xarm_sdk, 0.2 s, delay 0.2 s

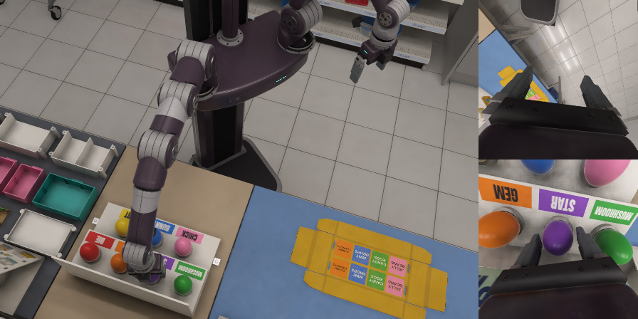R 437 -576 94, -1 1 -100, 49 87 0, 68. L 325 256 424, 0 0 -100, 0 100 0, 94. Base. Camera 850 -556 1405, -41 28 -87, 52 85 3
right.set_servo_cartesian([437.4, -576.4, 94.0, 180.0, -0.9, 150.5])
right.set_gripper_position(618)
left.set_servo_cartesian([324.7, 255.5, 424.0, 180.0, -0.1, 180.0])
left.set_gripper_position(850)
base.move(0.0, 0.0, 0.0)

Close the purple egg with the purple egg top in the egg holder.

right.set_servo_cartesian([437.0, -575.6, 98.0, 180.0, -0.8, 150.4])
left.set_servo_cartesian([324.8, 255.6, 423.9, 180.0, 0.0, 180.0])
